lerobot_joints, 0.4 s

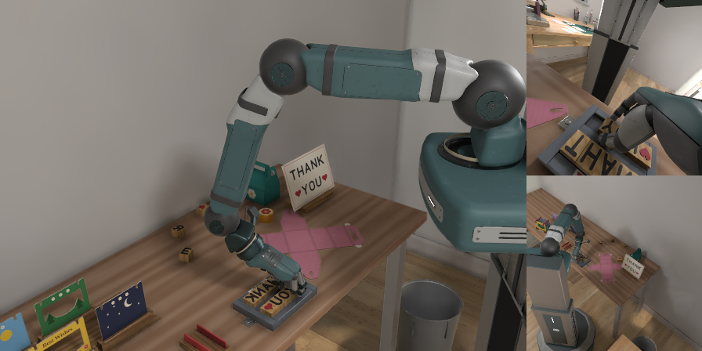R joints 8 77 85 60 -152, 397 -76 33, -17 -26 -95, -87 50 2, 18, tips 18 24 124, 15 68 126, 7 45 62. Torso joints 829. Base. Camera 347 900 811, 9 -89 -45, -100 -9 -3
{"j1.pos": 7.9, "j2.pos": 77.4, "j3.pos": 84.9, "j4.pos": 59.6, "j5.pos": -152.2, "grip.pos": 18, "thumb_x.pos": 17.7, "thumb_y.pos": 23.8, "thumb_z.pos": 124.4, "index_x.pos": 15.4, "index_y.pos": 68.0, "index_z.pos": 125.7, "middle_x.pos": 6.7, "middle_y.pos": 44.7, "middle_z.pos": 62.5, "t1.pos": 828.9, "forward.pos": 0.0, "left.pos": 0.0, "turn_left.pos": 0.0}

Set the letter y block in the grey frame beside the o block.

{"j1.pos": 8.0, "j2.pos": 77.5, "j3.pos": 84.8, "j4.pos": 59.7, "j5.pos": -152.3, "grip.pos": 25, "thumb_x.pos": 17.5, "thumb_y.pos": 19.2, "thumb_z.pos": 124.4, "index_x.pos": 15.3, "index_y.pos": 72.6, "index_z.pos": 125.6, "middle_x.pos": 6.6, "middle_y.pos": 44.7, "middle_z.pos": 62.8, "t1.pos": 828.9, "forward.pos": 0.0, "left.pos": 0.0, "turn_left.pos": 0.0}
